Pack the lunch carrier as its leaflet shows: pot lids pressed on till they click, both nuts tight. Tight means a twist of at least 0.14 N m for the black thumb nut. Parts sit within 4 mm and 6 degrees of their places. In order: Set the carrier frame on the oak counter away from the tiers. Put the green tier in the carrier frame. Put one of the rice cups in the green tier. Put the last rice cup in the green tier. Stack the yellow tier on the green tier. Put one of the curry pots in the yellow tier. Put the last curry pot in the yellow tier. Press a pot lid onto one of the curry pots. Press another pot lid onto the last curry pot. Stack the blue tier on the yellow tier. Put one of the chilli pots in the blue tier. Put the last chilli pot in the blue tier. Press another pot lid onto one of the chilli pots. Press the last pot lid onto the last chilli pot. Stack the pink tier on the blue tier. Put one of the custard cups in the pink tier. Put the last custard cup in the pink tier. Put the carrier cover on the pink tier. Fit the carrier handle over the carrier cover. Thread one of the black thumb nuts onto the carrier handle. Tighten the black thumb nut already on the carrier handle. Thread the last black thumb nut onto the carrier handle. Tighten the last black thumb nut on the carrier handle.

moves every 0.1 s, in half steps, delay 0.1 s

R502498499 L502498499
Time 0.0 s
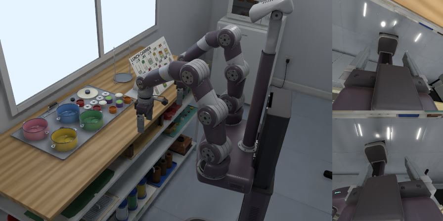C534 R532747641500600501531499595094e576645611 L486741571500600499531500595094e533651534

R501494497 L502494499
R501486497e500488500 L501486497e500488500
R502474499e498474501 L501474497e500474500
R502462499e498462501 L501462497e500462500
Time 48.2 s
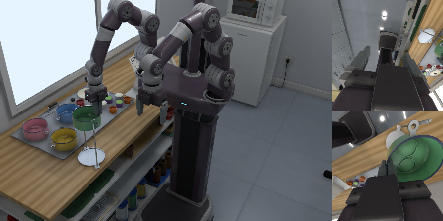C534 R430733584501600496431498428007e459618612 L494700529501600500414500551094e541609566

R510454493499514498500
R513468488499524498500
R516476483499532498500
R514482484499530498500
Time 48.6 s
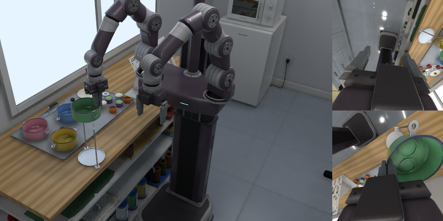C534 R431723583501600496423498436007e465613616 L494700529501600500414500551094e541609566

R513486488499522498500
R509492495499512498500
hold
hold
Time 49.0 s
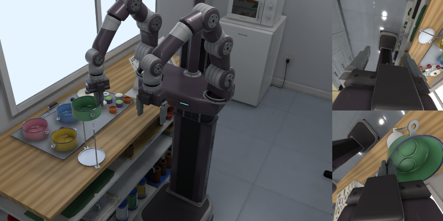C534 R433720580502600496414500449007e467612616 L494700529501600500414500551094e541609566

R501510502
R502524501499502502500
R502530501499502504500
R502530501499502504500
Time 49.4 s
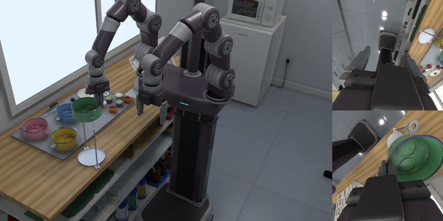C534 R433723580502600496413500450007e465614615 L494700529501600500414500551094e541609566

R502528501
R502526501
R501524502
R501522504
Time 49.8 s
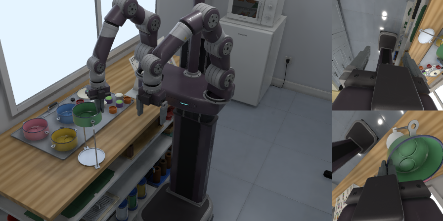C534 R433730580501600495413498451007e463616612 L494700529501600500414500551094e541609566

R502516501
R502512501
hold
hold
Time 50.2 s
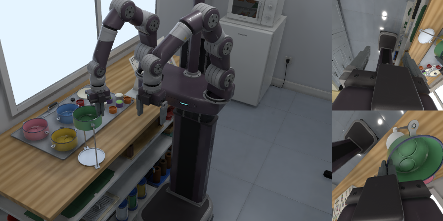C534 R433734580501600495413498451007e460619610 L494700529501600500414500551094e541609566

hold
R502516501
R502536501
R502558501501500502500
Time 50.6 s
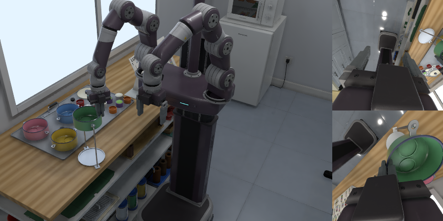C534 R433736580501600495413498451007e460620609 L495700529501600500414500551094e541609566

R501570502
R501578502
R501580502
R502580501
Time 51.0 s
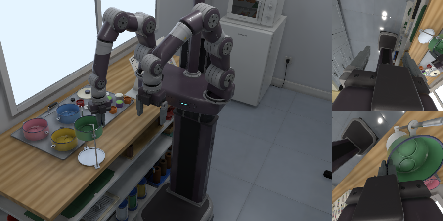C534 R433751580501600496413499451007e453629602 L494700528501600500414500551094e541609566

R502580501
R501578502
R501576502
R501570502
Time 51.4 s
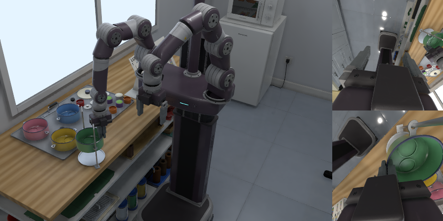C534 R433769580501600496413499451007e447644596 L494700529501600500414500551094e541609567

R502562501
R502544501
R501530502
R500518500
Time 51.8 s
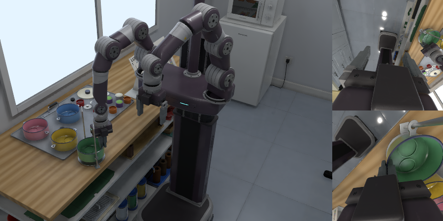C534 R433782580501600496413499450007e445657594 L494700529501600500414500551094e541609567

R502512501
R502506501
hold
hold
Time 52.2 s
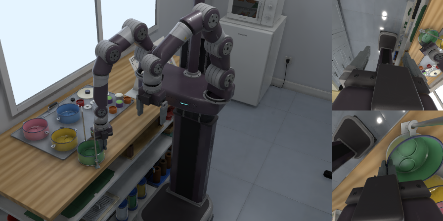C534 R433786580500600496413498450007e445660594 L494700529501600500414500551094e541609567

R501498502500502500540
R501498502500502500540
R501498502500500500540
R502498501500500500520
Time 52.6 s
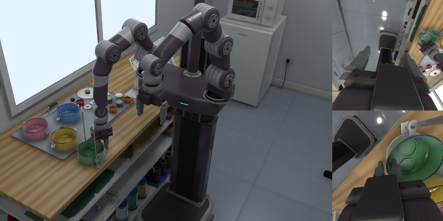C534 R433786580501600495413498451040e445660594 L494700529501600500414500551094e541609567

hold
hold
R502494499
R501478502502500501500
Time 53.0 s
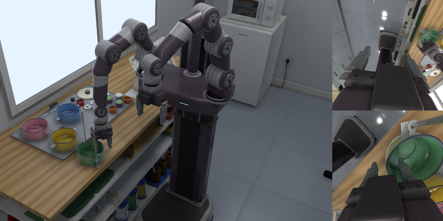C534 R433786580501600496413498451060e445660594 L494700529501600500414500551094e541609567

R502458506504500501500
R500446521506504500500
R495448543506508500500e465442493 Le500502500
R491466579504516501500
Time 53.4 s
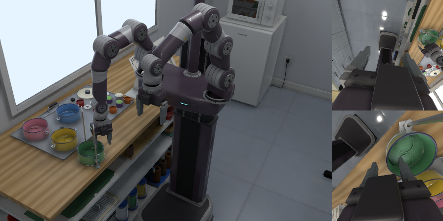C534 R433778582500600498412499452060e443652592 L494700529501600500414500551094e541609567

R486488612502524499500
R482498630500526500500
R484500635502528499500
R487502632502528499500e470500600 Le498500501
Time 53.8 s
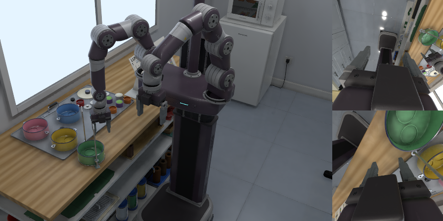C534 R429774602500600499406500465060e440647608 L494700529501600501414500551094e541609567

R487502630502528501500e470502602
R487502630501528502500e466500603
R489502630502528501500e459500605
R488502628500528500500e459500605 Le498498499
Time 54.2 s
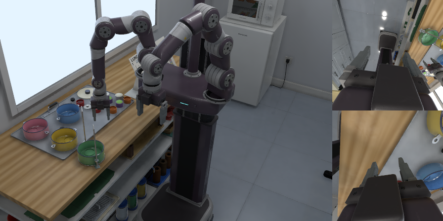C534 R425774630500600500401500485060e438647631 L494700529501600501414500551094e541609566

R486502628500528500500e474504607
R486504628501528502500
R487500630502528501500
R487498624502526501500
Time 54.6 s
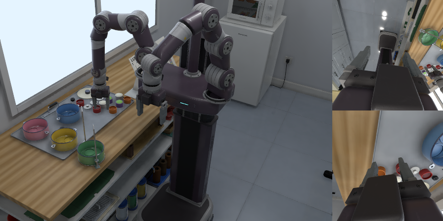C534 R421774661500600499400500508060e434648658 L494700529501600500414500551094e541609566

R486498612502524499500
R487498593502520499500
R489498574502516501500
R495498549502510501500
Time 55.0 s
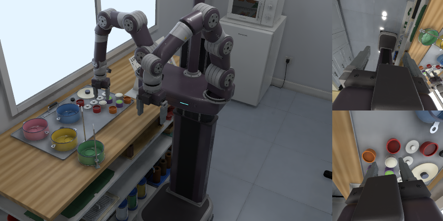C534 R418774680500600499403501523060e437650669 L494700529501600500414500551094e541609566

R498498530502506499500
R500498515
hold
hold
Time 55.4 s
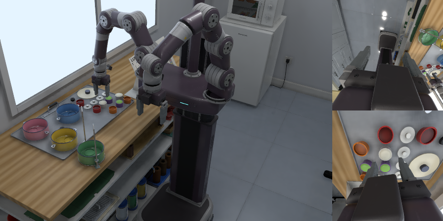C534 R417774688500600499404500528060e438651673 L494700529501600500414500551094e541609566

hold
hold
hold
R499498498
hold
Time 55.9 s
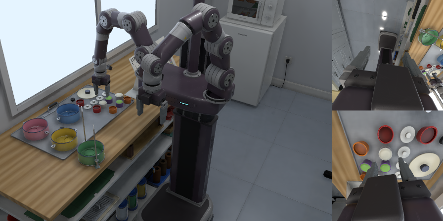C534 R417774688500600500404500528060e438652673 L494700529501600500414500551094e541609566

hold
hold
R508508498500514500500
R513520496501524502500
R512534497502520501500
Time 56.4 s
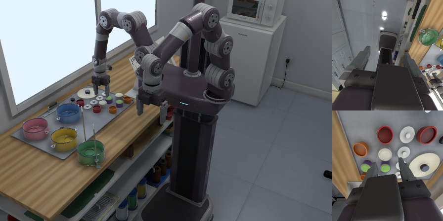C534 R418775688500600500405500532060e437652673 L494700529501600500414500551094e541609566

R508544498502512499500
R506546498
R502542499
R502530499
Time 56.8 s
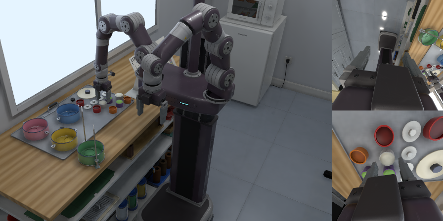C534 R419784687500600500409500541060e435660674 L494700529501600500414500551094e541609566

R502518499
R502506499
hold
hold
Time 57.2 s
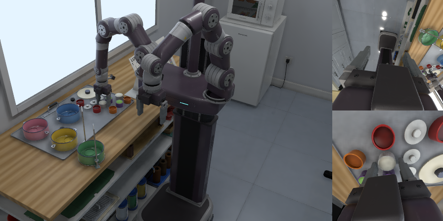C534 R419789687500600500409500541060e434664675 L494700529501600500414500551094e541609566

hold
R502500499500500500479
hold
R502498499
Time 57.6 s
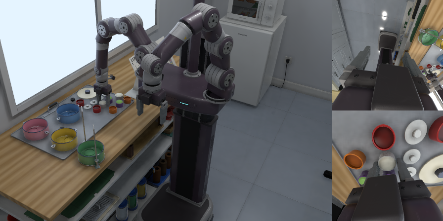C534 R419789687500600500409500541045e434664675 L494700529501600500414500551094e541609566

hold
R502486499
R502466499501500502492
R503444497
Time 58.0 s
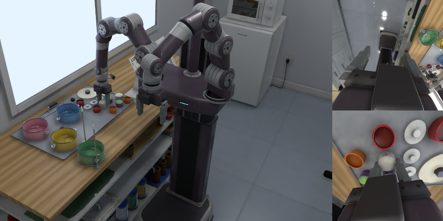C534 R419787687500600501409500541045e435663675 L494700529501600500414500551094e541609566

R505424495498500501500
R513422473498494499500
R528436438498486499500
R543456407499478498500
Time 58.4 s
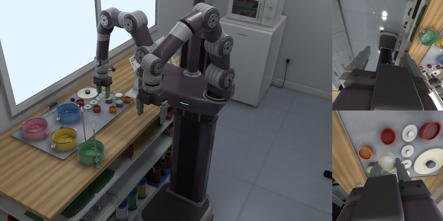C534 R421773683499600500408499539045e438650671 L495700529501600500414501551094e541609566

R550472390499474498500
R553480384498474499500e525474420 Le499500498
R555482383498474501500e546482410 Le500498500
R552484380498472501500e543484407
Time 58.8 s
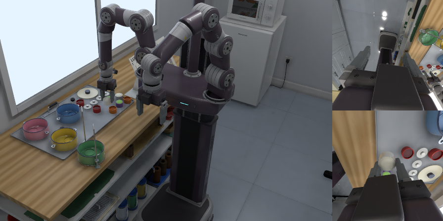C534 R430767660499600500402499521045e442641657 L494700529501600500414501551094e541609566

R543488378499472498500e527488405
R528492378499472496500e526494401
R513494376499470498500e536500399
R496498374499472498500e543506403
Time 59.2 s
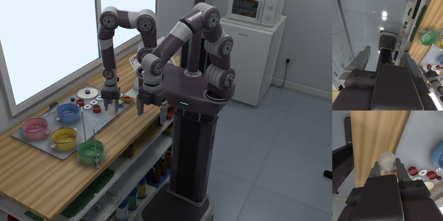C534 R438766634500600500400500501045e443638637 L494700529501600500414500551094e541608566

R481502374498472499500e547514414 Le502502501
R471506375501472502500e532522422
R471512373498472501500e510528423 Le500502500
R466514377496474501500
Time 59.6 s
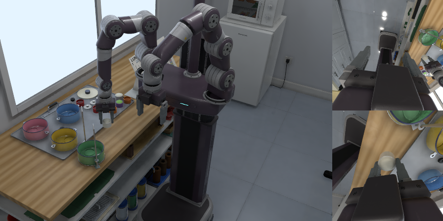C534 R433768605500600502402500478045e448643613 L495700529501600500414500551094e541609567

R468514386496476499500
R473512404498480499500
R480508422498484501500
R487504446496488501500
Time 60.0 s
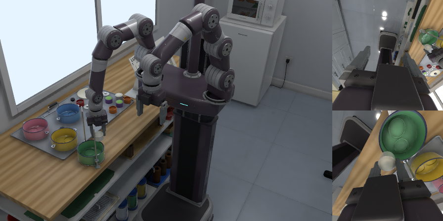C534 R427771586501600501406501465045e447647603 L494700528501600500414500551094e541609567

R492502465498492501500
R497500482498496501500
R500498492
hold
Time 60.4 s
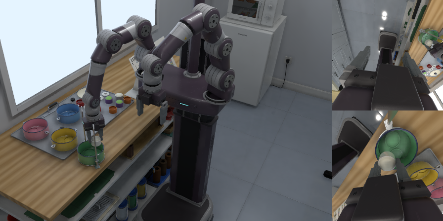C534 R425771579500600500408500460045e447650599 L494700529501600500414500551094e542609567

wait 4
R501498504
hold
hold
hold
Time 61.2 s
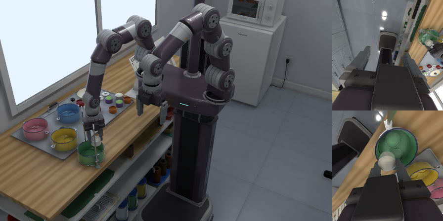C534 R425771579500600500408500460045e446650599 L494700529501600500414500551094e541609567

R500498484
R495500466
R492506457
R490514455
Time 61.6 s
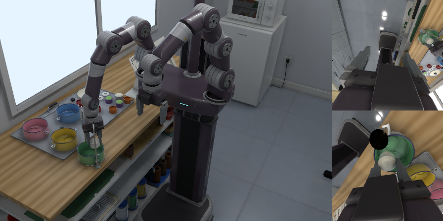C534 R424772575500600500408500460045e446651597 L494700529501600500414500551094e541609567

R494530471
R499544488
R502548499
R502546501
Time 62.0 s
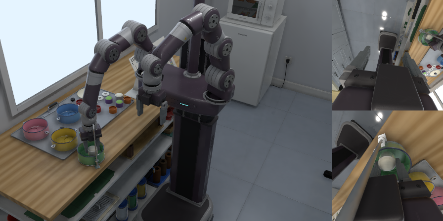C534 R422780569500600501408501460045e445658592 L494700529501600500414500551094e542609567

R502534501
R501524502
R501516502
R502510501
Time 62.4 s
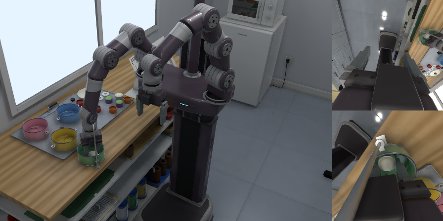C534 R422787569500600500408500460045e443665590 L494700529501600500414500551094e542609567

R502504501
hold
hold
R502500501500500500514
R502500501500500500507
